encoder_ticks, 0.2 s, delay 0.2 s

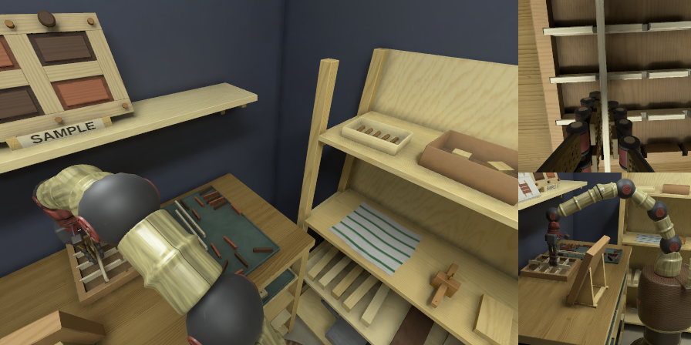R joints 4 28 20 69 -1 62 18, 725 -50 80, 1 -2 -100, -36 -93 1, 7. Torso joints 123. Base. Camera 22 114 771, 38 -71 -59, -88 -48 1
2092,2363,2279,2831,2037,2753,2250,7,123,0,0,2048

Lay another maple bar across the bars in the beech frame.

2091,2368,2278,2826,2041,2749,2244,0,123,0,0,2048
